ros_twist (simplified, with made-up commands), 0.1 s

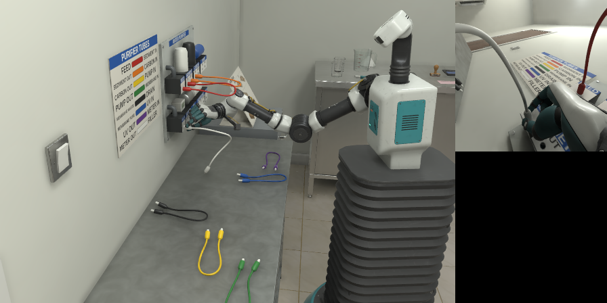R 748 -207 1033, 82 32 -47, 14 69 71, 5, tips 16 32 124, 16 60 124, 6 45 63, -10 43 56, -22 41 51. Base. Camera 678 1496 1668, -5 -92 -40, -100 5 0

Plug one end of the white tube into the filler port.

twist: {linear: {x: -0.003, y: -0.003, z: 0.001}, angular: {x: 0.00, y: 0.00, z: 0.00}}
gripper: {position: 0.012}
thumb: {thumb_x: -0.005, thumb_y: -0.033, thumb_z: 0.001}
index: {index_x: 0.000, index_y: 0.036, index_z: 0.001}
middle: {middle_x: 0.000, middle_y: -0.005, middle_z: 0.010}
ring: {ring_x: 0.001, ring_y: -0.011, ring_z: 0.016}
little: {little_x: 0.000, little_y: 0.000, little_z: 0.000}
cmd_vel: {linear: {x: 0.000, y: 0.000}, angular: {z: 0.00}}
